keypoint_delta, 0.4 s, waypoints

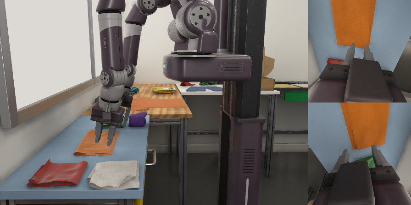R -167 285 1057, -26 96 -6, -96 -26 -5, 70. L -170 285 823, -22 95 21, 97 24 -8, 30. Base. Camera 1136, 0 19 98, 100 1 0

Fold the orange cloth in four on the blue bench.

R476482476509491452528516531 L502484489513500501511505499 B500500500
